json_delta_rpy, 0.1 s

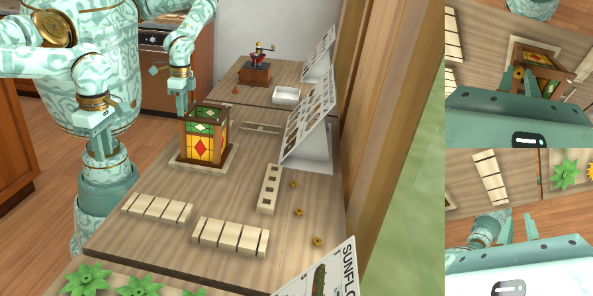R 299 -406 1043, 0 1 -100, 0 -100 -1, 24. L 357 -44 1005, 2 0 -100, -1 100 0, 24. Base. Camera 736 -993 1468, -21 83 -51, 97 26 3

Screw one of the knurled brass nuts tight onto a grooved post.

{"left": {"position": {"x": 0.1, "y": -0.2, "z": -1.3}, "grip": 0.01}}
